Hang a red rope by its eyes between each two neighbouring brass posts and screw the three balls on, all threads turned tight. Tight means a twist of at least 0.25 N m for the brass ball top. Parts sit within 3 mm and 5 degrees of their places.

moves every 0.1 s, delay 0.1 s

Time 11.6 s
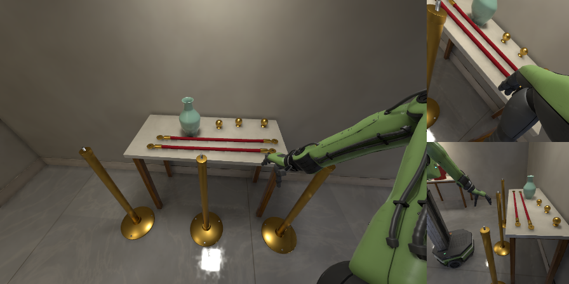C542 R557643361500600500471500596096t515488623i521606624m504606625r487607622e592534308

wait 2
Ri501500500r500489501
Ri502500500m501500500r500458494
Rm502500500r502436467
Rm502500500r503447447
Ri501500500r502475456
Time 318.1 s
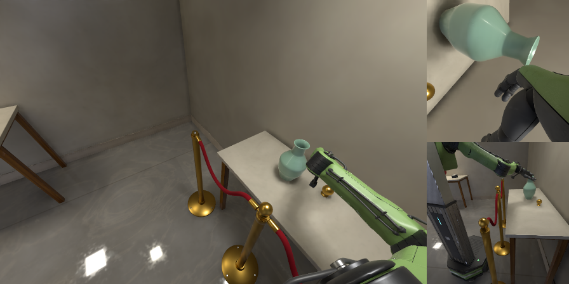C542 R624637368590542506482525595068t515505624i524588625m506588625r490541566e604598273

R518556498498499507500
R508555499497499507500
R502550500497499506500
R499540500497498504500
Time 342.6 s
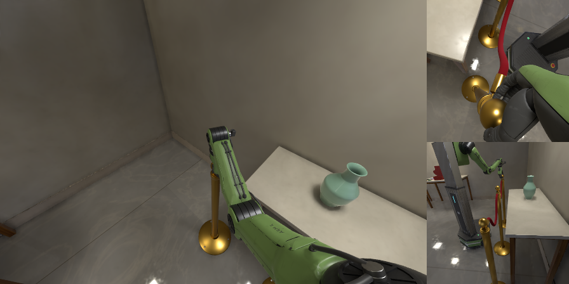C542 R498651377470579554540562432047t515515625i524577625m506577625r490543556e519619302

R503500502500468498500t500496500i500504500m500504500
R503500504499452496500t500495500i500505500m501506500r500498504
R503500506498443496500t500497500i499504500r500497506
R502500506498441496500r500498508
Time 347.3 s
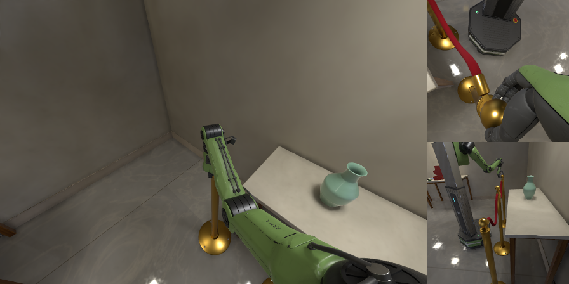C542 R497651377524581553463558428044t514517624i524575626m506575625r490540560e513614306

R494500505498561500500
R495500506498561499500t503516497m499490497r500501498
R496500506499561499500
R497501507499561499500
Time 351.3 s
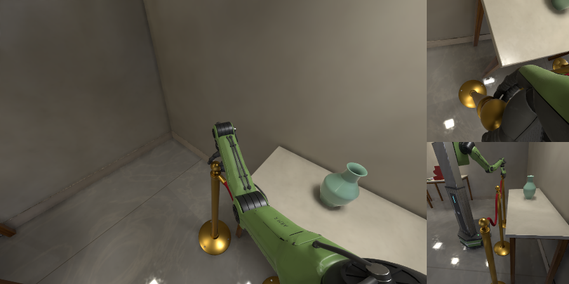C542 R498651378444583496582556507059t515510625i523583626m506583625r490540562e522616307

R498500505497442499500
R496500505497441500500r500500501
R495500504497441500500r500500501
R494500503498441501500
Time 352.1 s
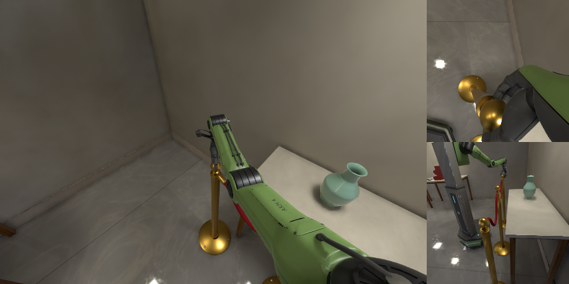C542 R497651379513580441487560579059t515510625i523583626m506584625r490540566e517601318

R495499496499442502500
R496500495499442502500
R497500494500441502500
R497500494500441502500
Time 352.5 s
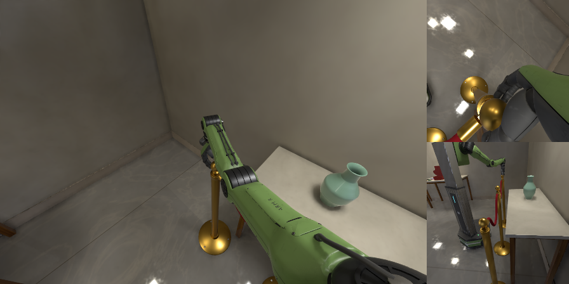C542 R497651378554580474427559534059t515510625i523583626m506584625r490540566e513601317

R499500494500441502500
R501500493500442501500
R502500493501442501500
R503499494501441501500
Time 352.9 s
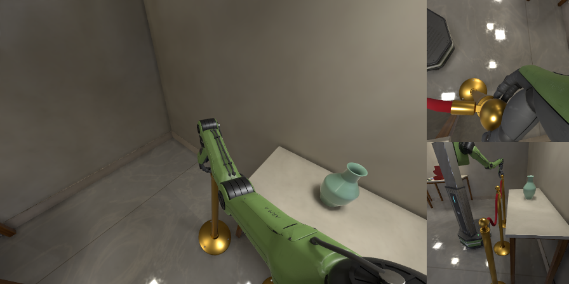C542 R497651377555582516422558477059t515510625i523583626m506584625r490540566e512606313

R505500495502441501500
R506501497502442500500
R507501498502442500500
R507500499502446499500
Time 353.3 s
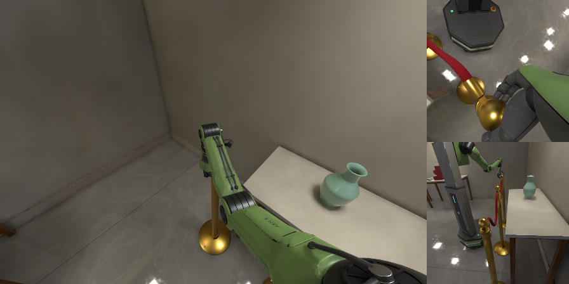C542 R497651377523581554463558428059t515510625i523583626m506584625r490540566e513614306

R506500500501453499500
R504500501501471499500
hold
R500500500500498500500
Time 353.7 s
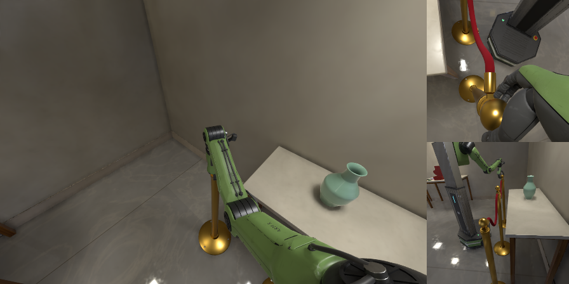C542 R498651377493580560507560420059t515510625i523583626m506584625r490540566e516618303

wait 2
Rt500504500i500496500m500496500
Rt500505500m500495500
Ri500496500m500495500
Rt499504500i500495500m500495500
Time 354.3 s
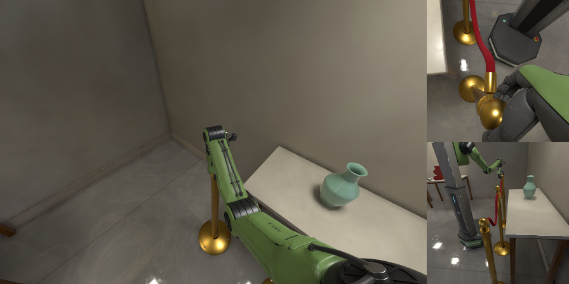C542 R498651377492580560507560420053t516512625i523581626m506581625r490540566e516618303

Rt499504500i500495500m500495500
Ri500494500m500495500
Rt500501500i500499500m500499500
Rt500507499i500497499m500497499r500500499
Rt501513498i500494499m500494498r500500497
Rt501517497i499492498m500492497
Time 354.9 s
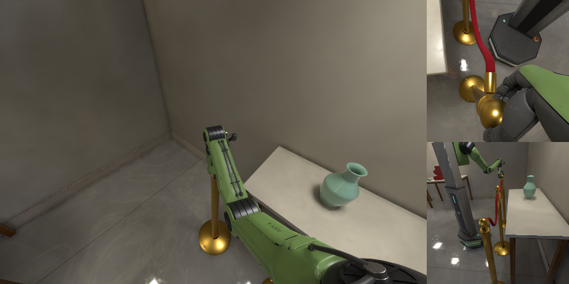C542 R498651377492580560507560420045t515516625i524576625m506576626r490540565e516618303

R500500500500503500500r500500497
R498500500499519500500t501517497i499491499m500491498r500500497
R496500500498538501500
R494500501498551501500r500500497
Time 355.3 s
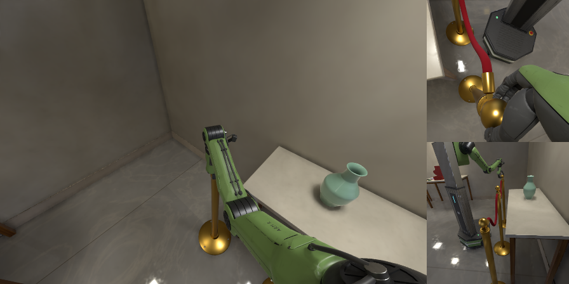C542 R498651377503580559493559420044t514517624i524575625m507576625r490540561e515617304

R493500503498558500500
R493500504498561500500t503516497m499490497r500501497
R494500505498561499500
R495500506499561499500
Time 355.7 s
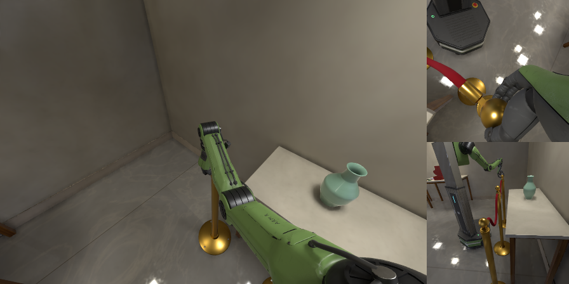C542 R497651378544582537436558449044t514517624i524575626m507577625r490541558e512611309

R497500506499561499500t503516498r500501498
R498500506500561498500
R499500507500561498500
R501500506501561498500i499491498m500490498r500502499
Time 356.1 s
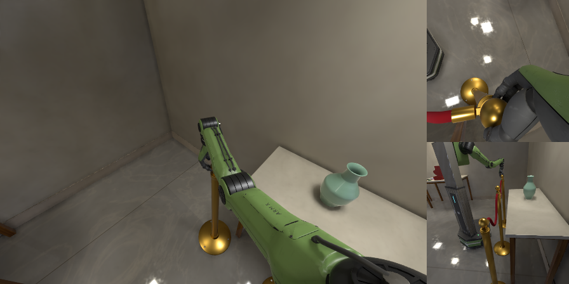C542 R497651378558581488421559515044t516517624i524575626m506576625r490542556e512603315

R503500506501561498500
R504500505501561498500
R505500504502561498500
R506500502502561498500
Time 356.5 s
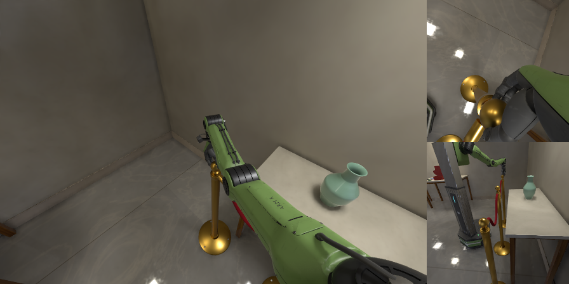C542 R497651379531579448461561569044t516516625i524575625m507575625r490544555e515599319

R506499501502561498500
R506499499502560499500
R506499498503561499500
R506499497503561499500
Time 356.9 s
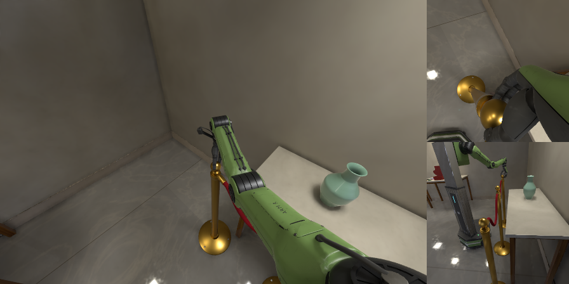C542 R498652378482581444530558576044t515516625i524574625m507576626r490544555e519604317

R505499495503561500500
R504500494503561500500
R503500494503561501500
R502500493502561501500
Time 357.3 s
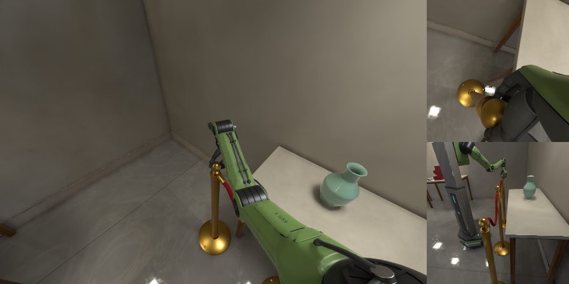C542 R498652378447583481578556528044t514517625i524575625m507576626r490544555e522613310

R501500493502561502500
R499500493502561502500
R497500494501560503500
R496500495500556503500
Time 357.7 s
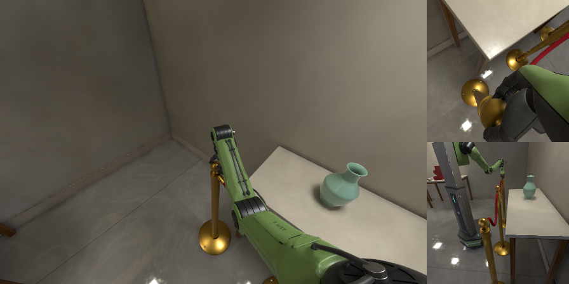C542 R498652377450581531571559461044t516516625i524575625m507576626r490544555e521618304

R496500496500548503500
R497500498500530502500
hold
hold
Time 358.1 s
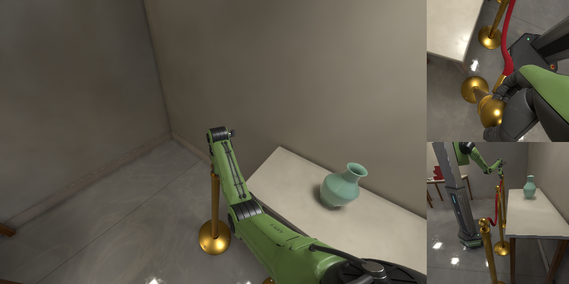C542 R498652377472580553537560429044t515516625i524574625m507575625r490544555e519619303

R499499500500500500500
hold
Rt501509499i499496500m500496499
R499499500501498500500t500499500i500499500m500499500
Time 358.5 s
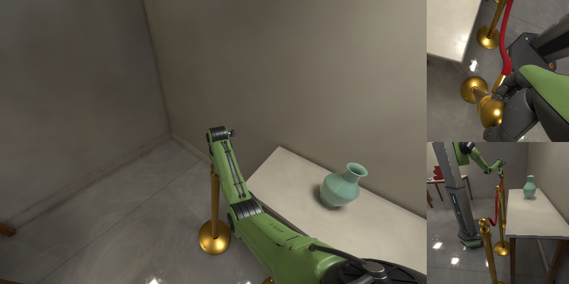C542 R498652377472580553537560429044t515516625i524574625m507575625r490544555e518619303

R500500500501495500500t500498500i500501500m500501500
R501500500501490500500t500497500i500502500m500502500
R502500502500477499500t500497500i500504500m500504500
R503500504500459498500t500495500i500507500m500507500r500499502
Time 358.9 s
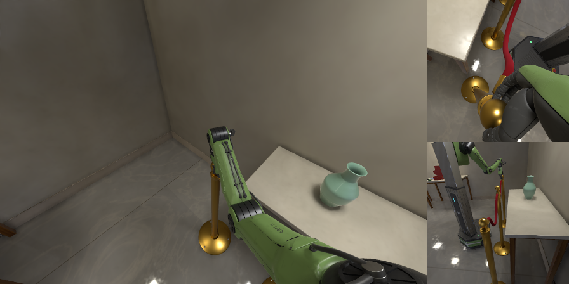C542 R498652377464580548549560437050t516513625i524578625m507578626r490544555e519619303

R504500505499447497500t500496500m500505500r500497506
R503500505499443497500t499498500r500497507
R501499506498441497500r500498507
R500499506498441498500r500499505
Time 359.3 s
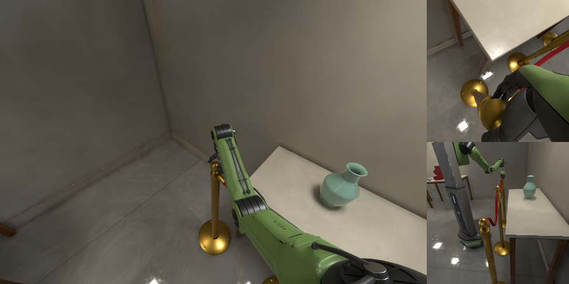C542 R498652378445582515580557482059t515509625i524583625m507583626r490541561e521618305

R499500506498441498500
R498500506497441499500r500500502
R497500506497441500500
R496500505498442500500
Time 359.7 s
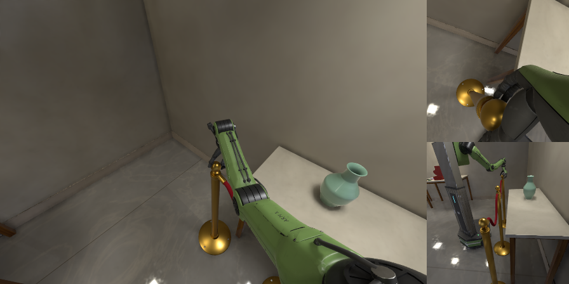C542 R498651379455583466568556546059t515510625i524583625m507583626r490540566e522612311

R494500503498442501500
R494499502498441501500
R493500500498441501500
R493500499498442501500
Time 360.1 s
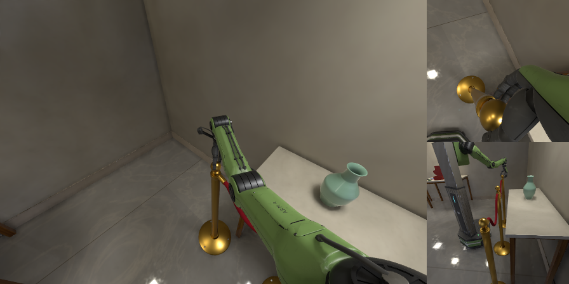C542 R498652379495581441512559580059t515510625i524583625m507583626r490540566e519604317

R494500498499442502500
R495500497499441502500
R495500496499441502500
R496499495500441502500
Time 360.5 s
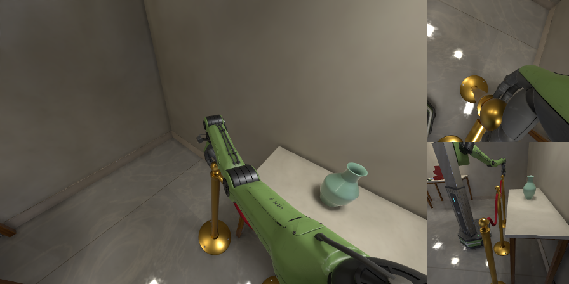C542 R497652378540580454448560561059t515510625i524583625m507583626r490540566e515599319

R497500494500442502500
R498500493500441502500
R500500494500441502500
R501500493501441502500
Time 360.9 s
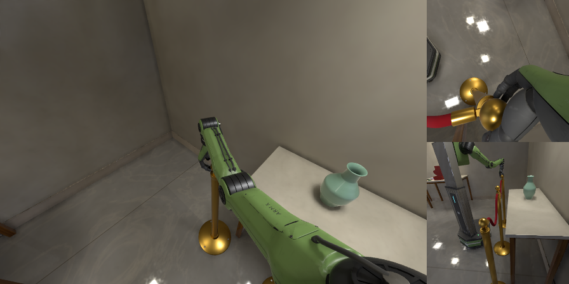C542 R497652378558581499419558502059t515510625i524583625m507583626r490540566e512603315

R503500494501442501500
R504500494501442501500
R506500496501442500500
R506500497502441500500
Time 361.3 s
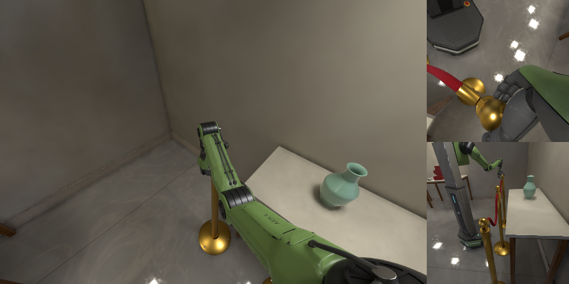C542 R497652377539582543443558442059t515510625i524583625m507583626r490540566e512611309

R507500499502444499500
R506500499502448499500
R505501500501462499500
R503500500501481499500
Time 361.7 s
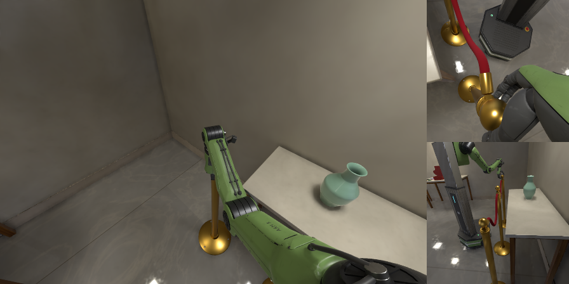C542 R497651377498580560499560420059t515510625i524583625m507583626r490540566e515617304

R501500501500495500500
hold
R500500500500500500500
hold
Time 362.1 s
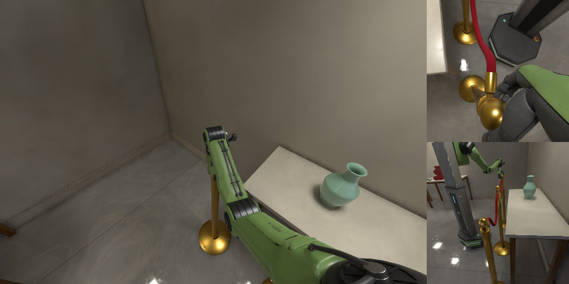C542 R498652377492580560507560420059t515510625i524583625m507583626r490540566e516618303

hold
Rt500504500i500495500m500495500
hold
Ri500495500m500495500
Rt500504500i500495500m500494500
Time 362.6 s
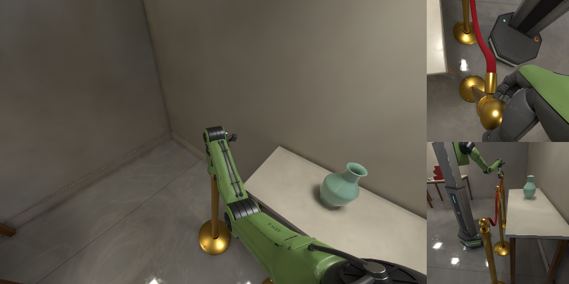C542 R498652377492580560507560420051t515513625i524579625m507579626r490540566e516618303

Rt500504500i500495500m500494500
Ri500495500m500494500
Rt500500499i500495500m500500499
Rt500506499i499498500m500497499
Rt501512498i499496499m499494498r500500497
Rt501517498i499493499m499491498
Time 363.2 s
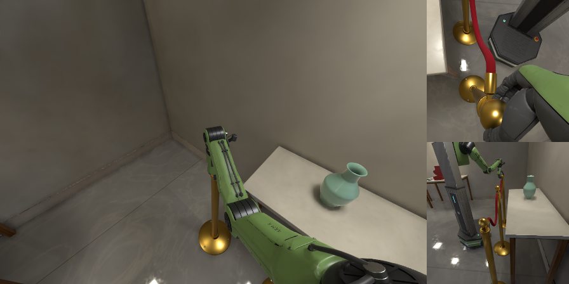C542 R498652377492580560507560420045t515515624i524575626m507575625r490540565e516618303

R499499501500510500500r500500497
R496499500499529501500t501517497i499491498m500490497r500500497
R494499501498546501500r500500497
R493500502498555501500
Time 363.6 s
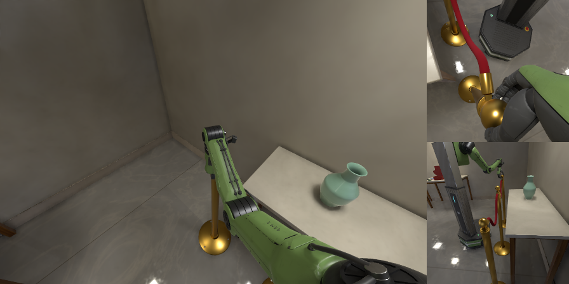C542 R498652377508581559485559421043t514517624i524574625m506575626r490540562e515617304

R493499504498559500500r500500497
R494499505498561500500
R495500506498561499500t503515498r500501497
R496500506499561499500
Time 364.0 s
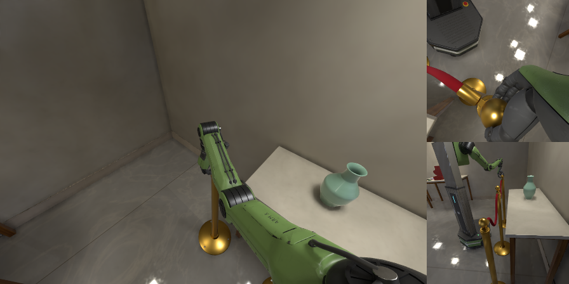C542 R497652378548582531431558456043t514518624i524575625m506576625r490540558e512611310

R497500506500561499500
R499500507500561498500r500501499
R500500507500561498500
R502500506501561498500
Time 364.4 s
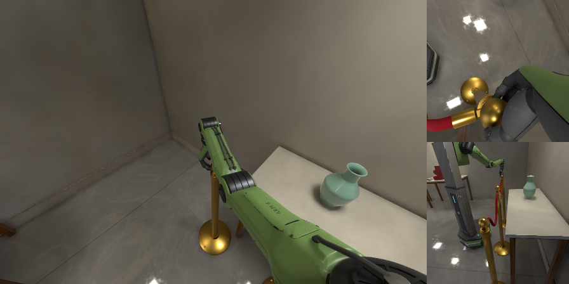C542 R497652378557580482423560523043t516517624i524575625m506575625r490542557e512602316

R503500505501561498500t500515498r499501499
R505499504501561498500
R506499503502561498500
R507499502502561498500
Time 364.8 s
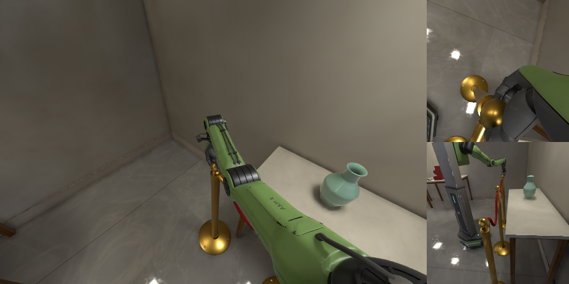C542 R497652378525580445469561573043t515516625i524574625m506575625r489543556e515599319

R507499500502561498500
R507499499503561499500
R507499497503561499500t503516497m500490498
R506499496503561499500
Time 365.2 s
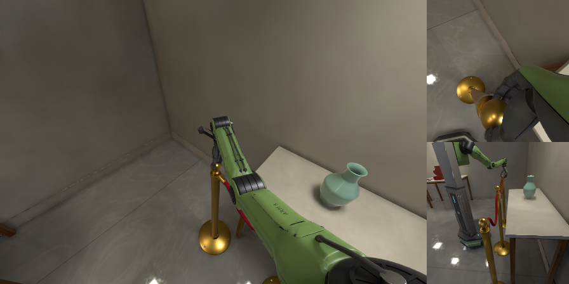C542 R498652378476582447538558572043t513517624i524574625m506575625r489543556e520605316

R505499495503561500500
R504500494503561500500
R503500493503561501500
R502500493502561502500
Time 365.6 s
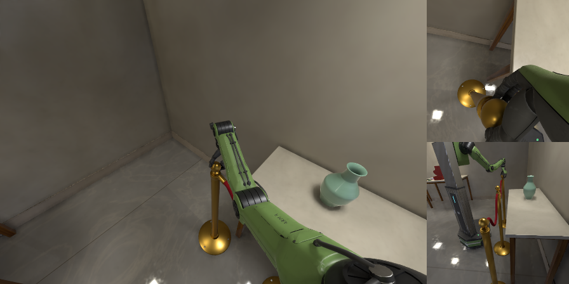C542 R498652378444583493582556511043t514517624i524575625m507576626r489543556e522615308

R500500493502561502500
R498500493501561503500
R497500494500558503500
R496500496500553503500
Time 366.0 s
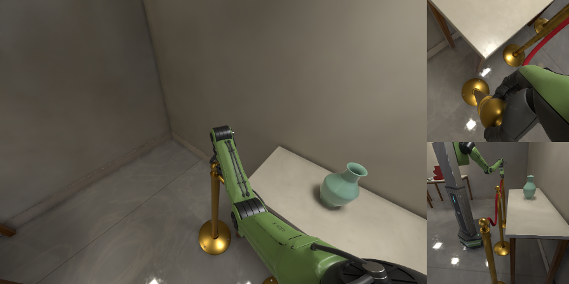C542 R498652377453580536566559454043t515517624i524575625m507575626r489543556e521619304

R497500497500540502500
R498500498500520501500
hold
R499499500500501500500
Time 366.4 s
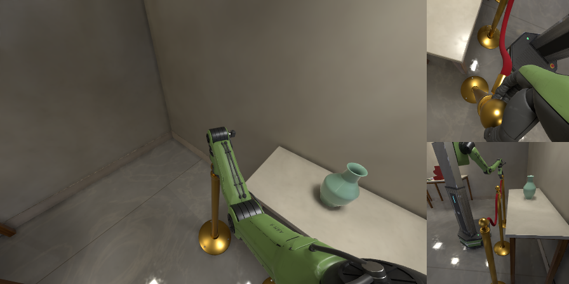C542 R498652377472580553537560429043t515516624i524574625m507575626r489543556e519619303

hold
hold
hold
hold
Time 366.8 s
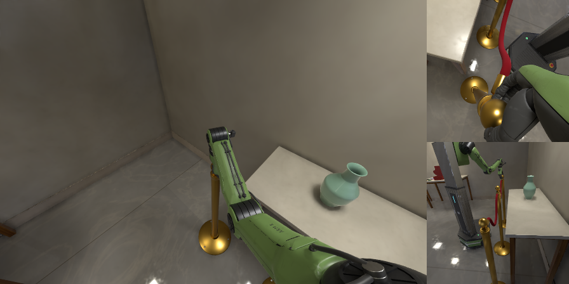C542 R498652377472580553537560429043t515517624i524574625m507575626r489543556e518619303

hold
hold
hold
hold
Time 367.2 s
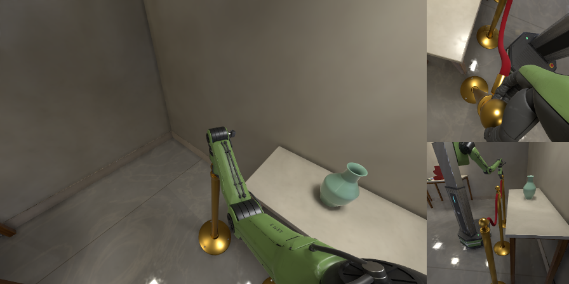C542 R498652377472580553537560429043t515517624i524574625m507575626r489543556e518619303

R500499500500493500500t501508499i499496499m500495498
R501499501501483499500t500499500i500499500m500499500
R503499503501466498500t499498500i500501500m500502500
R504499504500451497500t499497500i500502500m500503500
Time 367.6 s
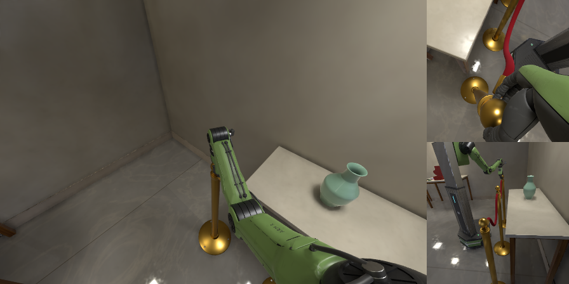C542 R498652377464580548549560436045t516516624i524575625m506576626r489543556e519619303

R503497506499443497500t499496500i500503500m500504500
R502496506499441497500t500493500i500508500m500508500r500499502
R501495507498441498500t500486500i500517500m500515500r501498506
R500495506498441498500t500480500i500525499m500521500r501498508
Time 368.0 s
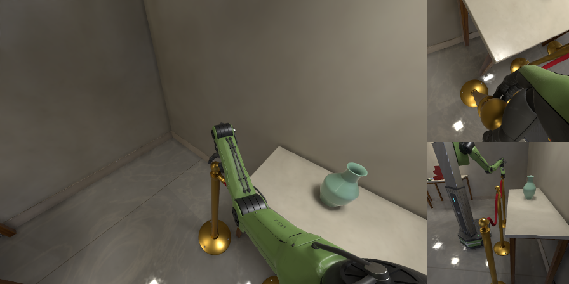C542 R498651378444582508582557491057t515510624i524582625m506583626r489542557e522617306

R498494506497441499500i499516500m500517499r501498506
R497495505497441499500r500499505
R496497505497441500500i500501500r500500503
R495499504498441501500i500501500
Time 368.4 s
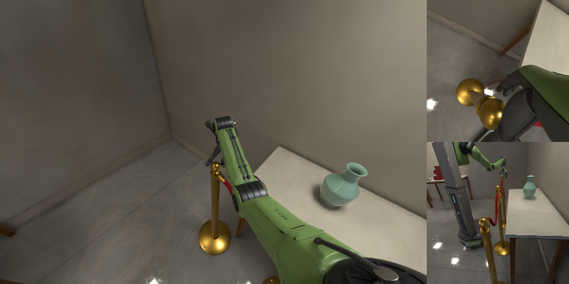C542 R498649379463582456557557559095t515492624i523601625m507602625r490540565e521608314

R494500503498441501500
R494500501498441501500
R493500500498441501500
R493500498499441502500
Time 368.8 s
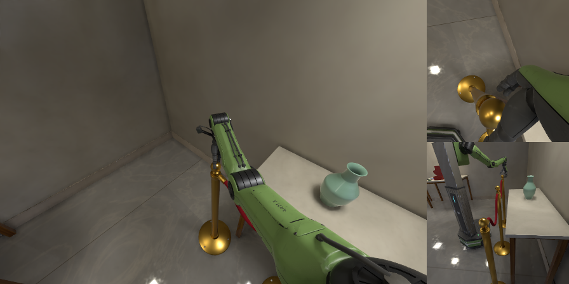C542 R497649379508580440494560580096t515491624i523603625m507602625r490540566e517601319

R494500497499441502500
R495500496499441502500
R496499495500441502500
R497500494500441502500
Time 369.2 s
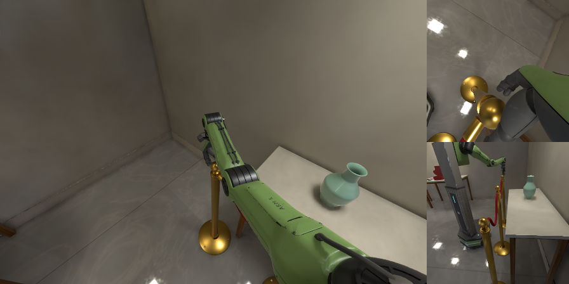C542 R497649378548580465435560547096t515491624i523603625m507602625r490540566e513600318

R497500493500441502500
R499500494500441502500
R501500494500441501500
R503500494501442501500
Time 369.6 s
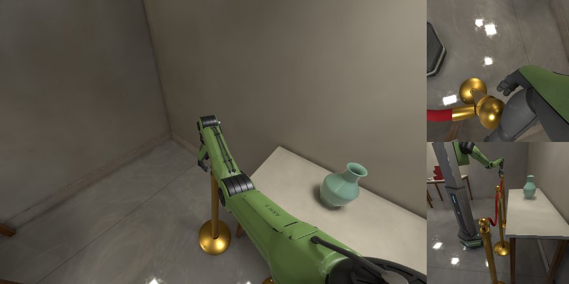C542 R497649378558581506419558491096t515491624i523603625m507602625r490540566e512604314

R503500495501446501500
R505500495502449501500
R510501492503449500500
R514504488504450499500
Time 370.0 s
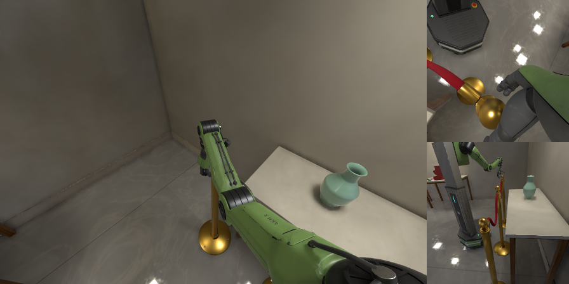C542 R497649377535581546447558438096t515491624i523603625m507602625r490540566e512612308

R512509492502467499500
R506512500499485498500
R501511505498488499500
R499507505499482499500
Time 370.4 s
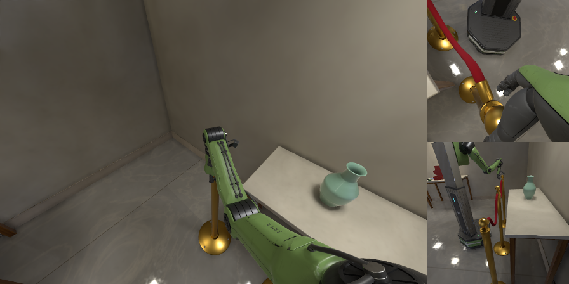C542 R500653375513580558479559422096t515491624i523603625m507602625r490540566e516618303

R500503503501481499500
R502501502501484500500
R503500501501487499500
R502500501500490499500
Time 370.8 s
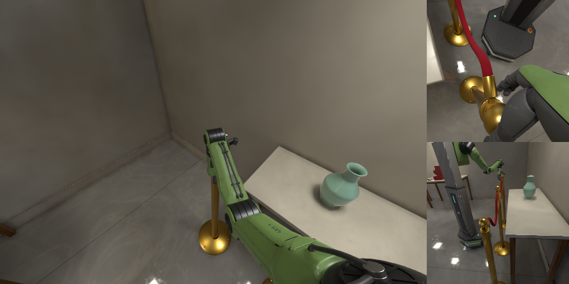C542 R499654376500580560497560420096t515491624i523603625m507602625r490540566e516619303

R501500501500494499500
hold
hold
hold
